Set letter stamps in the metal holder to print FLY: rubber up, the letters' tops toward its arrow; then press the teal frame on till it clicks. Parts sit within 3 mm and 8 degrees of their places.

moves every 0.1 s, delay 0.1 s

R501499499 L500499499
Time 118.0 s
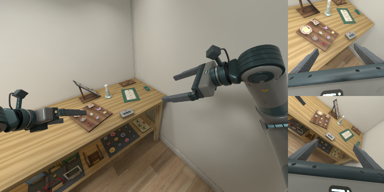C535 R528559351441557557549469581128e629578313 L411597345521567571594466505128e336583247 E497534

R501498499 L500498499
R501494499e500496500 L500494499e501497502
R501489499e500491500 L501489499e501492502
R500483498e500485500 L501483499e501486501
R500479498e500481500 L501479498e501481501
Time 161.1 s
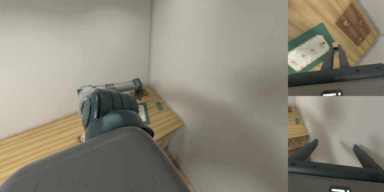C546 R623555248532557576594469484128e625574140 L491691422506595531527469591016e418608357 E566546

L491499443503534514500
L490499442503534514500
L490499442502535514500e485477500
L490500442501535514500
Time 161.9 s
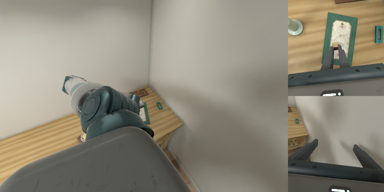C546 R623555248532557576594469484128e625574140 L484691382502594534593486534016e407591357 E566546

L490499443496534514500
L491500444495534515500
L490500445492533515500e522494521
L491499446491533515500e521501517
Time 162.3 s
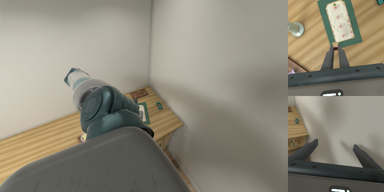C546 R623555248532557576594469484128e625574140 L481691362499595530600503493016e410585364 E566546

L490499446489532515500e519508512
L491499447487532515500e518515507
L491500448485531516500
L491501449483530516500
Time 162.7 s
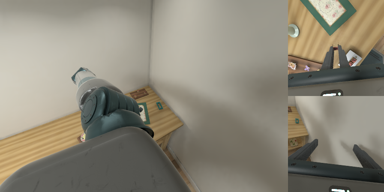C546 R623555248532557576594469484128e625574140 L478691344491598520587518454016e417587368 E566546

L492502450482529515500
L492504452481528514500
L493506456480526513500
L494509462481523512500
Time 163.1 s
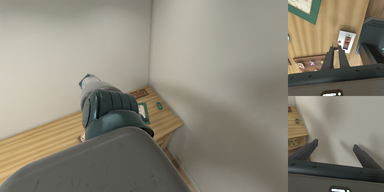C546 R623555248532557576594469484128e625574140 L475692327477597505561518423016e422597368 E566546

L496511472484518509500
L497512482488513506500
L498509491492507503500
hold
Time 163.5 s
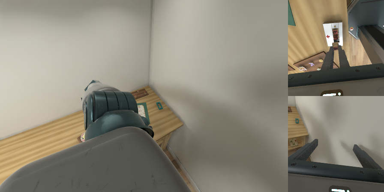C546 R623555248532557576594469484128e625574140 L473696318466594494541508409016e427606365 E566546

L499501499499501500500
hold
hold
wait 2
L499500499
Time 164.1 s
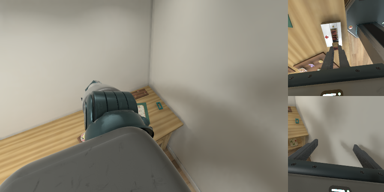C546 R623555248532557576594469484128e625574140 L473697318466594492540507408016e428607365 E566546

L499501500
hold
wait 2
L499506500500500501500e499507495
L499512500
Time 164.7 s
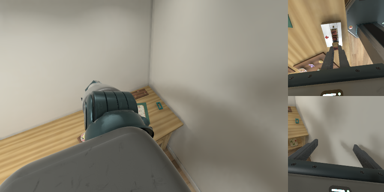C546 R623555248532557576594469484128e625574140 L473698318466594492540507408016e428607365 E566546

L499514499
L499510499
L499506499
L499503499
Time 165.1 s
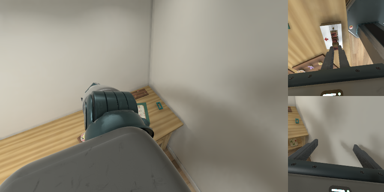C546 R623555248532557576594469484128e625574140 L473702318465593492540507408016e427610363 E566546

L499502498
L499501498499499501500
L499502499497500502500
L500503500495500503500
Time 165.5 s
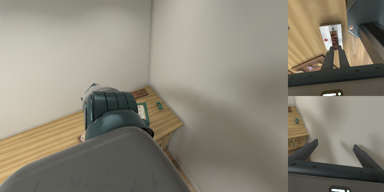C546 R623555248532557576594469484128e625574140 L473703318465593492540507409016e427611363 E566546

L500505500494500503500
L500505500494500503500
L500505500495500502500
L500504500
